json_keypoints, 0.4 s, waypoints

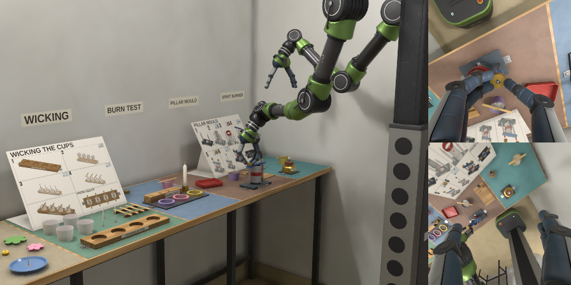R 631 -156 1249, 0 0 -100, -46 -89 0, 126, tips 0 -76 146, 12 74 147, -12 74 147. L 575 148 925, 0 0 -100, 44 90 0, 16, tips 0 16 144, 12 -18 146, -12 -16 146. Base. Camera -832 1828 1426, 68 -71 -19, -72 -70 0
{"right": {"points": [630.6, -155.7, 1369.4, 664.6, -91.5, 1249.2, 597.2, -221.1, 1249.6], "thumb": [0.0, -75.5, 146.1], "index": [11.5, 74.0, 147.0], "middle": [-11.5, 74.3, 147.0]}, "left": {"points": [574.7, 147.7, 1045.1, 582.6, 163.9, 925.1, 567.1, 131.8, 925.0], "thumb": [0.0, 15.6, 144.3], "index": [11.5, -17.8, 146.4], "middle": [-11.5, -16.5, 146.3]}, "base": [0.0, 0.0, 0.000]}

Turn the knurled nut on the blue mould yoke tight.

{"right": {"points": [630.7, -156.1, 1369.3, 664.7, -91.9, 1249.0, 597.3, -221.5, 1249.5], "index": [11.5, 73.4, 147.1], "middle": [-11.5, 74.2, 147.1]}, "left": {"points": [574.3, 145.6, 1044.4, 580.3, 154.3, 924.5, 568.9, 137.8, 924.4], "thumb": [0.0, -5.7, 134.1], "index": [11.5, 0.9, 138.6], "middle": [-11.5, 1.0, 138.9]}, "base": [-0.1, 0.0, 0.000]}
